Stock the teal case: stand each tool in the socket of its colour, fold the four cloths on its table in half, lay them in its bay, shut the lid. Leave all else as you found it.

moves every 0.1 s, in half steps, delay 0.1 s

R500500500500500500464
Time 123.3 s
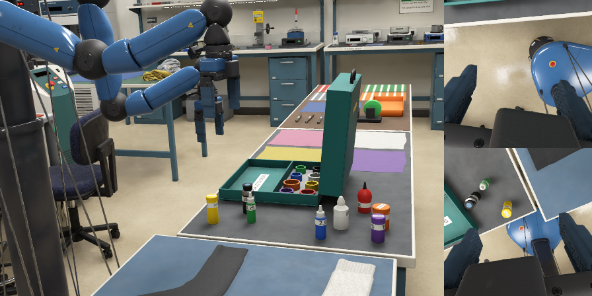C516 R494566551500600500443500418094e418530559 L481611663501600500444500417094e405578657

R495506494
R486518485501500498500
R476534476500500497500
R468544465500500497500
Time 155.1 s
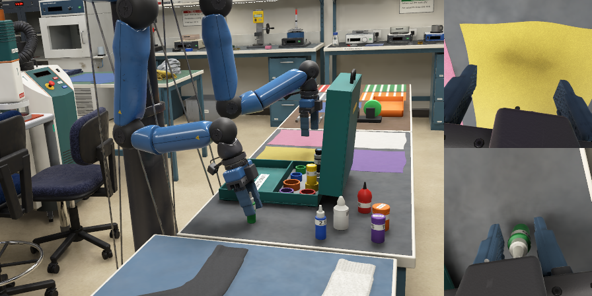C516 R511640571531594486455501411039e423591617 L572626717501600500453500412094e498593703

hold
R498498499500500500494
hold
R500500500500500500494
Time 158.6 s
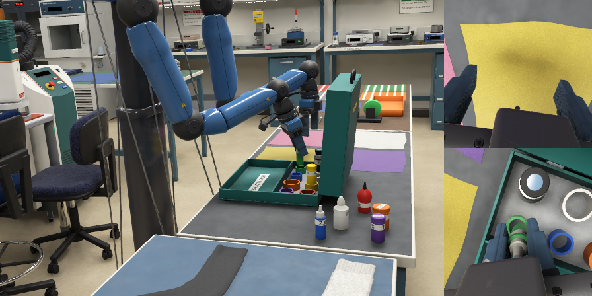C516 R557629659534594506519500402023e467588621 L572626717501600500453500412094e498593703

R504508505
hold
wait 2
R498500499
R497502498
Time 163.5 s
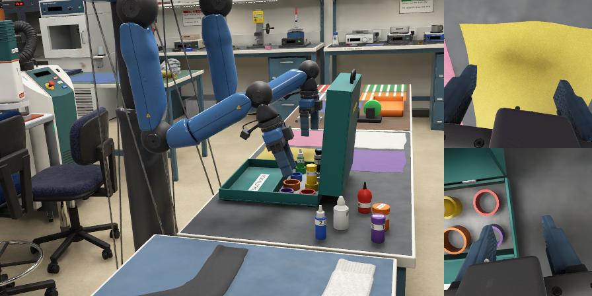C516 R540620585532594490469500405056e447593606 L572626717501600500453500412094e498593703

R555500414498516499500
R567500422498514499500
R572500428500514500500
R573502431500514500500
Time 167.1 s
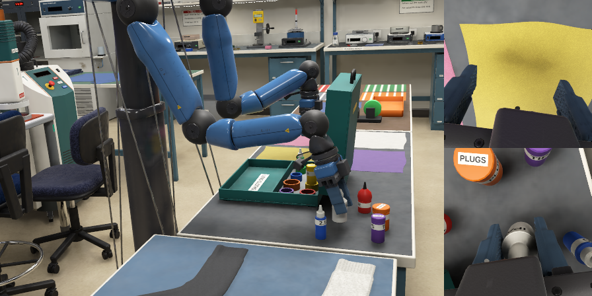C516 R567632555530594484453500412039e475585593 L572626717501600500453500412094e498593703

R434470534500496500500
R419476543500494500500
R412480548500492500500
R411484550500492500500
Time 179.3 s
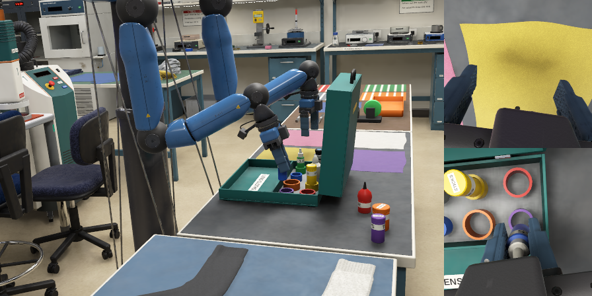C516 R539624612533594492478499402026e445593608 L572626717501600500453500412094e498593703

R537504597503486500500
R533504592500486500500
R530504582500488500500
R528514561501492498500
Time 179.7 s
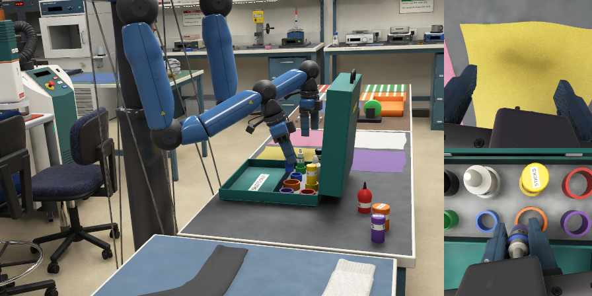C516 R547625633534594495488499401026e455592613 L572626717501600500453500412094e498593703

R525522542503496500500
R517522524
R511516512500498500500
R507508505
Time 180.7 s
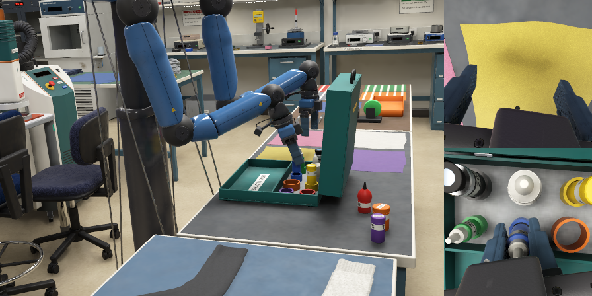C516 R552630641534594497492500400026e459591615 L572626717501600500453500412094e498593703

R500504500
R500506500
R500508500
R498512499
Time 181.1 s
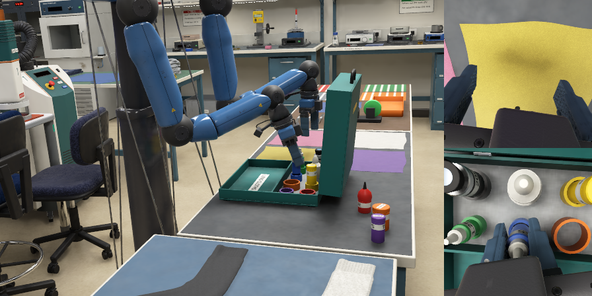C516 R552631641534594497492500400026e459591615 L572626717501600500453500412094e498593703

R498514499
R500514500
R500514500
R500514500
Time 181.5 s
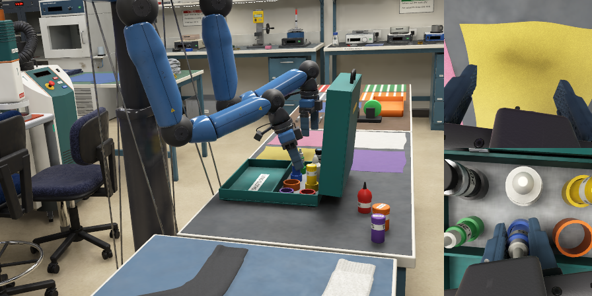C516 R552635641534594497492500400026e458591615 L572626717501600500453500412094e498593703

R500514500
R500512500
hold
hold
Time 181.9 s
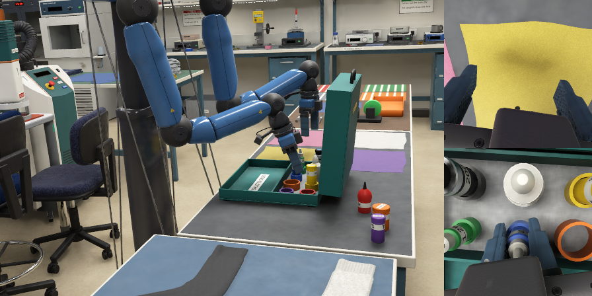C516 R552637641534594497492500400026e458591614 L572626717501600500453500412094e498593703

hold
R499500502500500500530
hold
R500500500
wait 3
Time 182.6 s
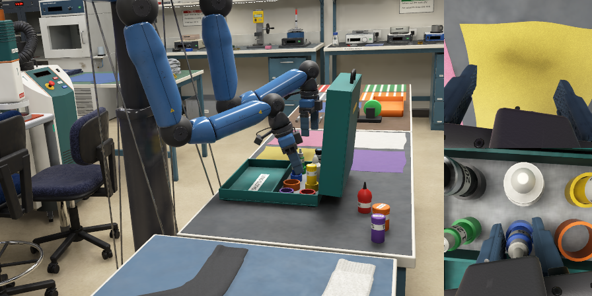C516 R552637641534594497492500400048e458591614 L572626717501600500453500412094e498593703

hold
hold
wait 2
R496488499
R488476499
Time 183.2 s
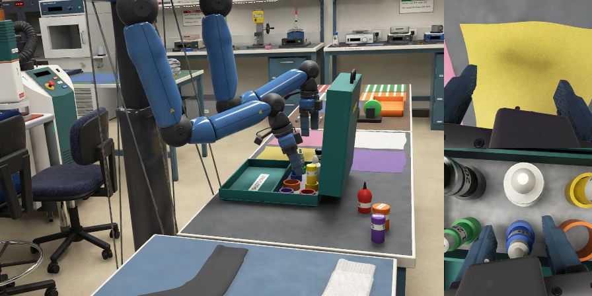C516 R552636641534594497492500400056e457591614 L572626717501600500453500412094e498593703

R482466502
R477456501
R471444497
R466438486
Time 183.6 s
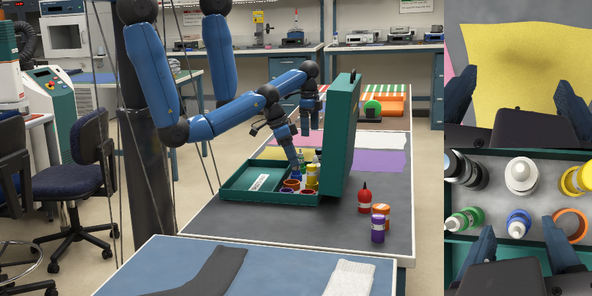C516 R546627641534594497492500400056e455592614 L572626717501600500453500412094e498593703

R471454455500496497500
R479476422500492497500
R486490405500490497500
R488496402500490497500
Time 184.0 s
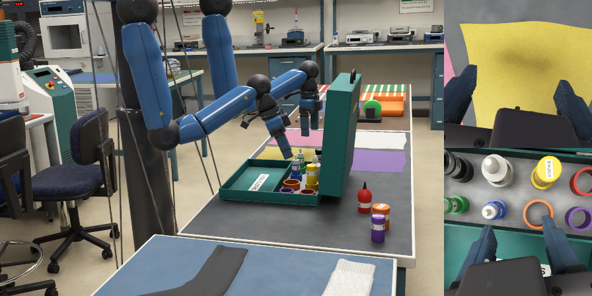C516 R541620627536593499497500400056e447593609 L572626717501600500453500412094e498593703

R488498402500492497500
R490496403500492497500
R490496403500490497500
R490498403501490496500
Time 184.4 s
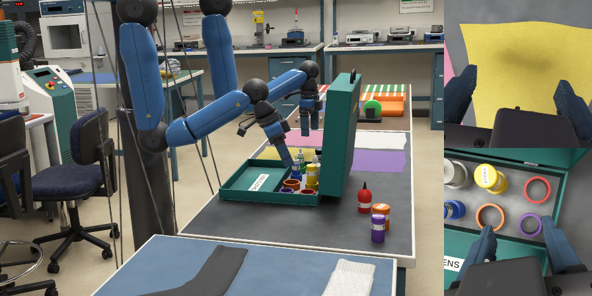C516 R539619605538592502505501400056e442593607 L572626717501600500453500412094e498593703

R490498403499490494500
R493496402498488496500
R503496405500484497500
R516498411501478496500
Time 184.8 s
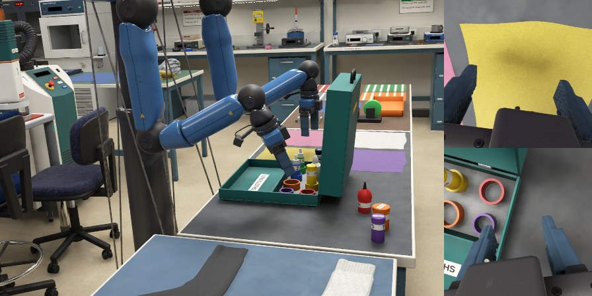C516 R537618583541591507515501401056e444593606 L572626717501600500453500412094e498593703

R532498427502472494500
R541498448502468494500
R548500470503466495500
R555500485503466495500
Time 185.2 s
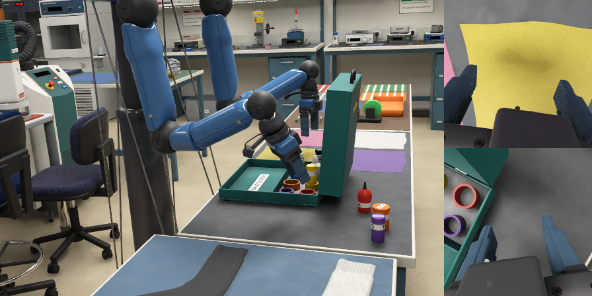C516 R546618571542589519538502407056e456591598 L572626717501600500453500412094e498593703

R556498493503466495500
R556498497503466495500
R556498497503466495500
R555498495503466495500
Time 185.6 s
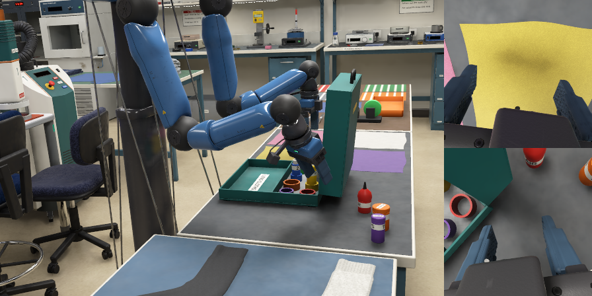C516 R558618570538587532561503421056e469586590 L572626717501600500453500412094e498593703

R555498495503466495500
R555500495503468495500
R554498496503468495500
R552498495502468494500
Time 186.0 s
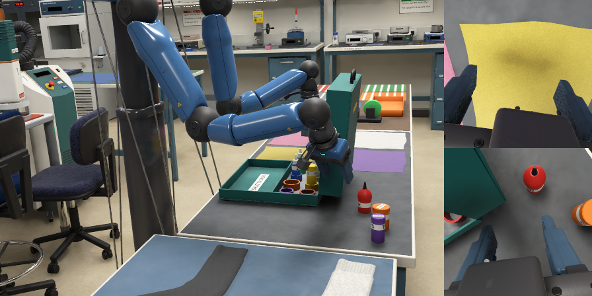C516 R571618569531584544579502439056e483578582 L572626717501600500453500412094e498593703

R548498494502470494500
R543500494502472497500
R537500496502478497500
R528498498502482497500
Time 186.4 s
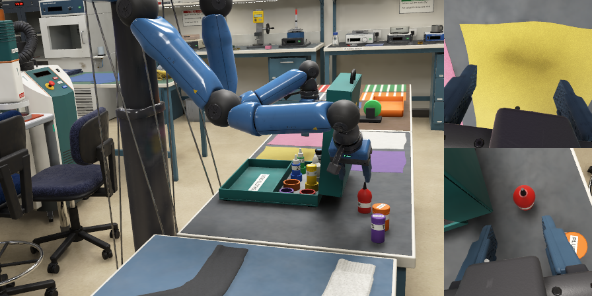C516 R580618567524582551590501457056e497566576 L572626717501600500453500412094e498593703

R521500498501486498500
R514498498500492500500
R506500499498496499500
hold
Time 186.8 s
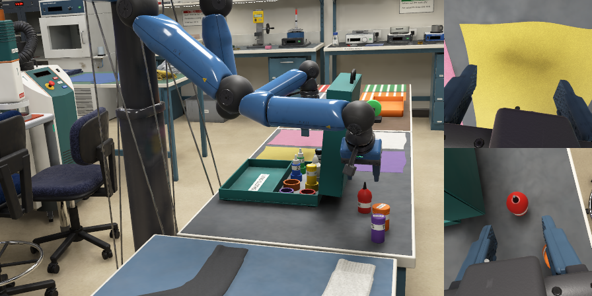C516 R584618567520582554593500464056e502559574 L572626717501600500453500412094e498593703

hold
hold
R500504500 L500504500
R500516500e501516498 L500516500e500518500
R500532500e500534500 L500532500e500536500
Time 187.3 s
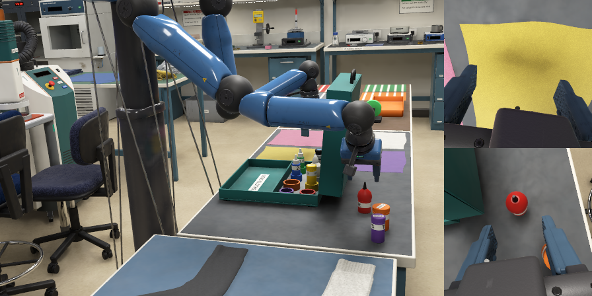C516 R584619567521582553593499464056e502560574 L572627717501600500453500412094e498594703

R500542500e500542500 L500542500e500542500
R500542500e500540500 L500542500e500540500
R500534500e500540500 L500534500e500538500
R500516500e500524500 L498518499e502524501
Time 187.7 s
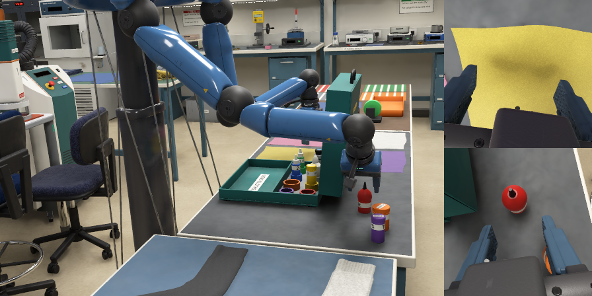C516 R584628567521582553593500464056e502569574 L572636717501600500453500412094e498603703

hold
L499498502
hold
hold
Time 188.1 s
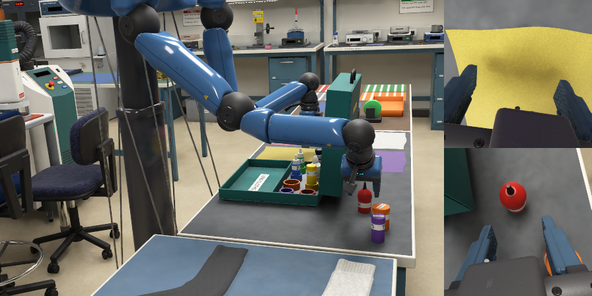C516 R584629567521582553593500464056e502570574 L572637717501600500453500412094e498604703

R500506507
R502510514
R506514519502498501500 L500500500
R507518525
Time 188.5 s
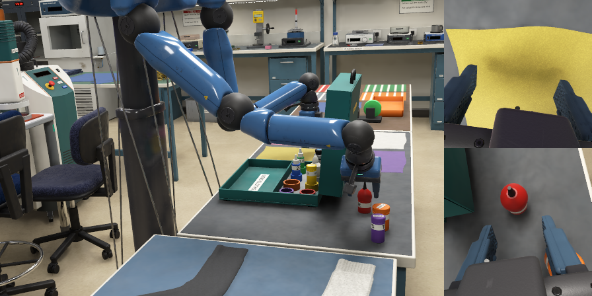C516 R584631569520582553594500465056e503570575 L572637717501600500453500412094e498604703

R509520529500498500500
R509522533
R510522531500498500500
R508522530500498500500
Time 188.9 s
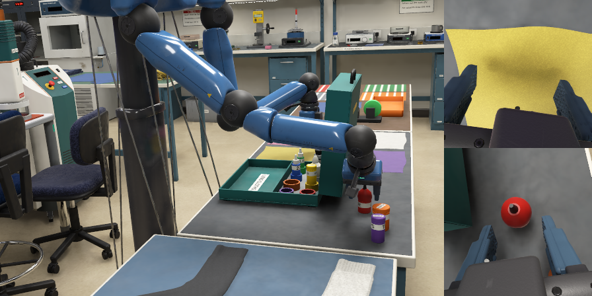C516 R586636575519582554594500466056e505569577 L572637717501600500453500412094e498604703

R508518527
R505516521500498500500
R504512515
R504508512
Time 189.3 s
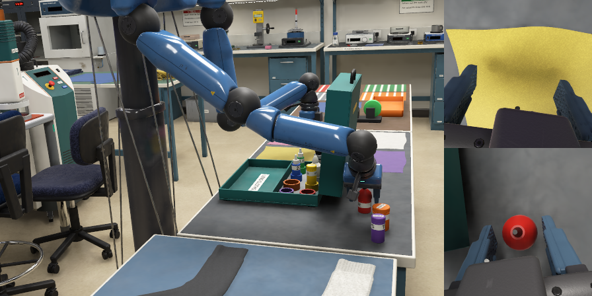C516 R588640581518582555595500468056e507567579 L572637717501600500453500412094e498604703

hold
hold
hold
R498500499500500500495
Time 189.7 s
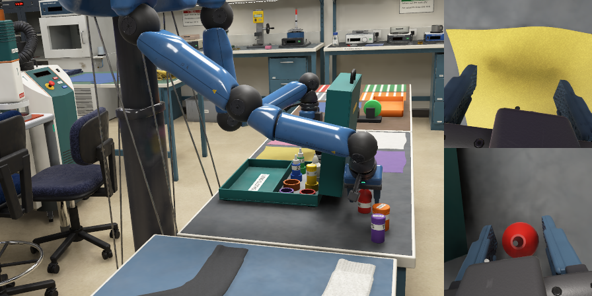C516 R588640582518582555595500468056e508567579 L572637717501600500453500412094e498604703

hold
hold
hold
R500498500500500500495
hold
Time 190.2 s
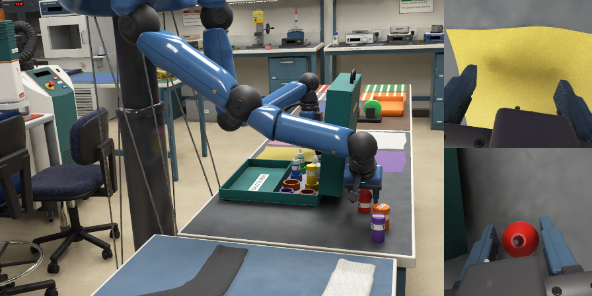C516 R588640582518582555595500468046e508567579 L572637717501600500453500412094e498604703

R500500500500500500495
R500500500
R500500500500500500495
hold
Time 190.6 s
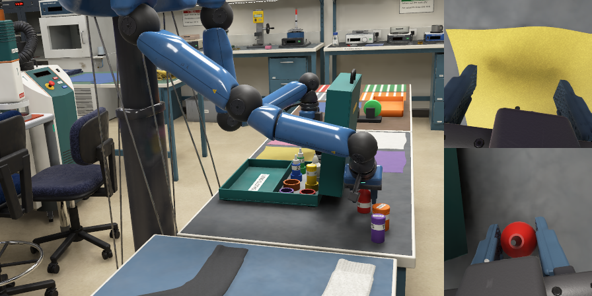C516 R588640582518582555595500468039e508567579 L572637717501600500453500412094e498604703

R500500500500500500495
hold
hold
hold
R498490496
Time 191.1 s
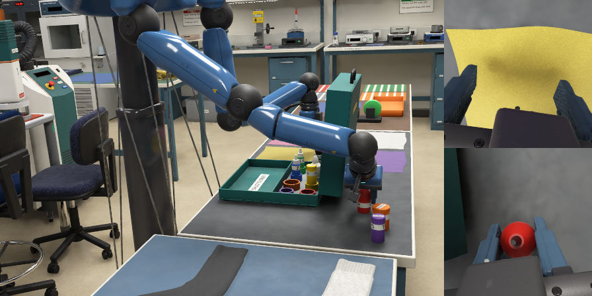C516 R588640582518582555595500468039e508566579 L572637717501600500453500412094e498604703

R495478489
R491468479
R486462468500502500500
R479458453500506500500
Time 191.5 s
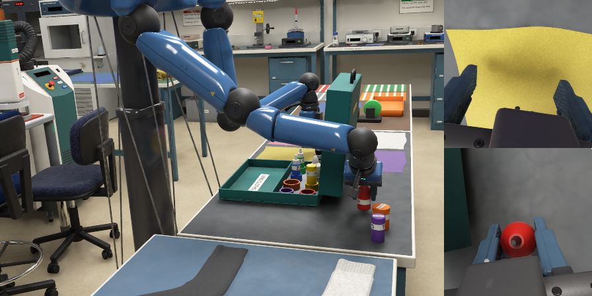C516 R587635578519582554595500467039e504570578 L572637717501600500453500412094e498604703

R471456443500512500500
R460464452500520500500
R451472468500528500500
R448484490500532500500
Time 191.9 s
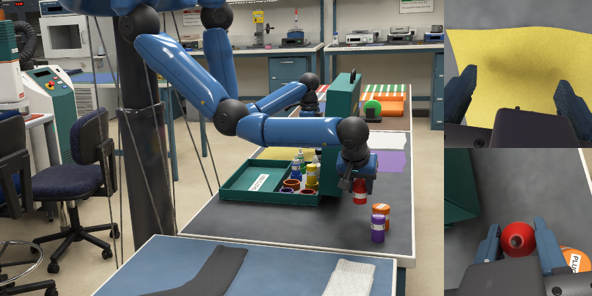C516 R580627568525582551590500456039e493581577 L572637717501600500453500412094e498604703

R448494508500534500500
R449498513500534500500
R450498512501534498500
R450498509503534500500
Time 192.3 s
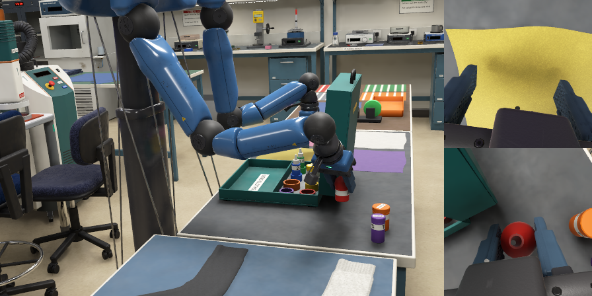C516 R568625569538582542575499434039e477593585 L572637717501600500453500412094e498604703

R450500509502532501500
R450500509500532500500
R449498510500534500500
R449498510500534500500
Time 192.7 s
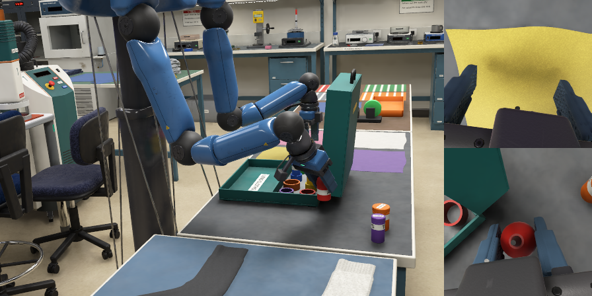C516 R557625571548582532556500417039e462600594 L572637717501600500453500412094e498604703

R448498508500534500500
R447498509500534500500
R449498510500534500500
R456500518500534500500
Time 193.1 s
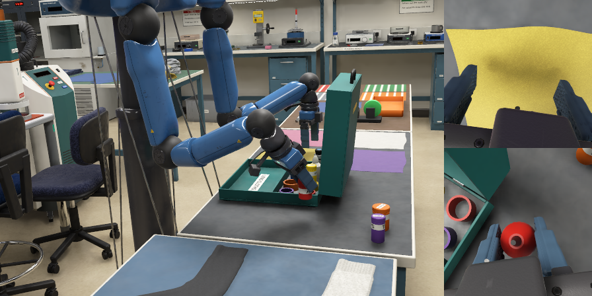C516 R545624573554582518532500405039e448604603 L572637717501600500453500412094e498604703

R469500527500532500500
R486500544500532500500
R502500560500534500500
R520502573500532500500
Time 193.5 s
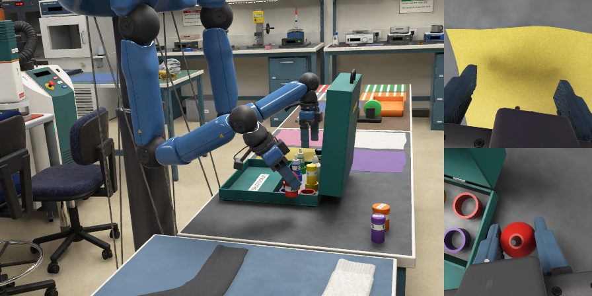C516 R540624581557582503507499400039e437604609 L572637717501600500453500412094e498604703

R533504579501528498500
R538504575501524498500
R536506564503520500500
R535516541502512501500
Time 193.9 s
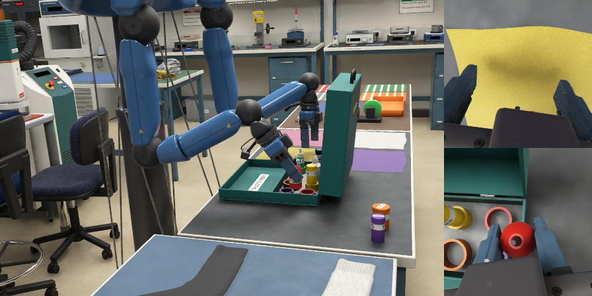C516 R547625597557582491486499401039e439604608 L572637717501600500453500412094e498604703

R535522520500506500500
R527520507
R519514501
hold
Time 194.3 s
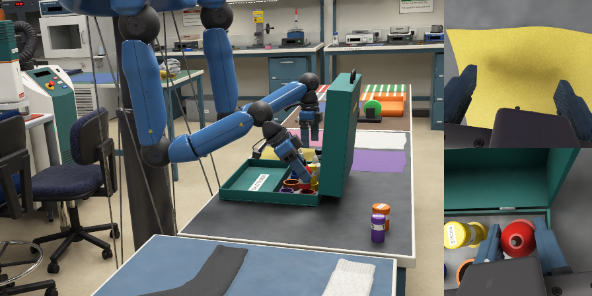C516 R554630601556582489481499402039e444604608 L572637717501600500452500412094e498604703

R500502500
hold
hold
R500500500
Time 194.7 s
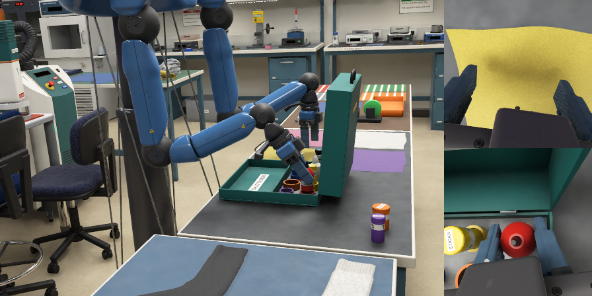C516 R554630601557582489482500402039e444604608 L572637717501600500453500412094e498604703

R499502502
R499504502
R500506500
R500508500
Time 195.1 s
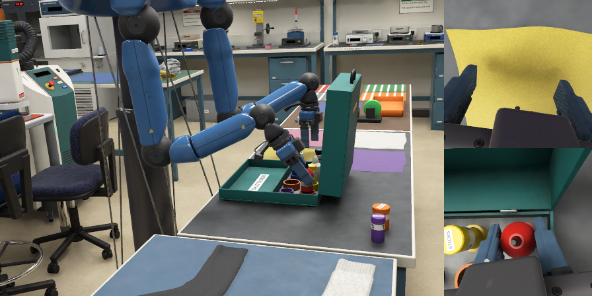C516 R554631601557582489482500402039e444604608 L572637717501600500453500412094e498604703

R498510499
R498512499
R500514500
R500514500
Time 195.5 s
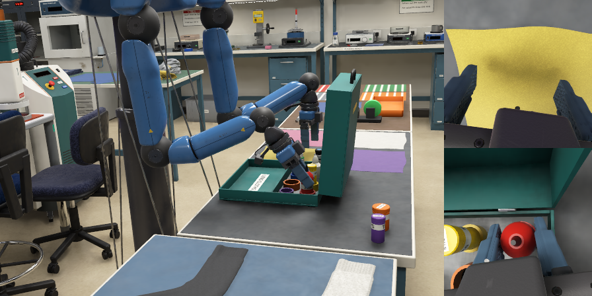C516 R554634601556582489482500402039e443604608 L572637717501600500453500412094e498604703

R499512502
R499512502
R500512500
hold
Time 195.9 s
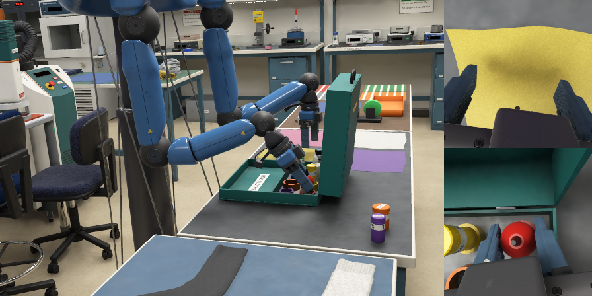C516 R554637601557582489482500402039e443604608 L572637717501600500453500412094e498604703

hold
hold
R500500500500500500510
hold
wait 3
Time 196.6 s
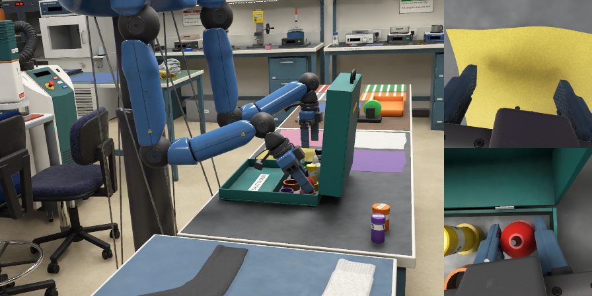C516 R554637601557582489482500402049e443604608 L572637717501600500453500412094e498604703

hold
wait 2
R492490501500500500509
R483478503
R477468506
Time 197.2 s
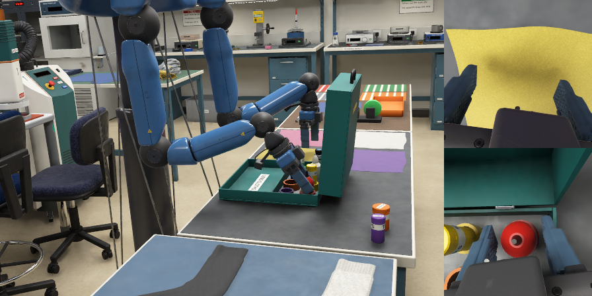C516 R553636601556582489482500402058e441604608 L572637717501600500453500412094e498604703

R469458505
R463448501
R458444490502502501500
R463460455503506507500
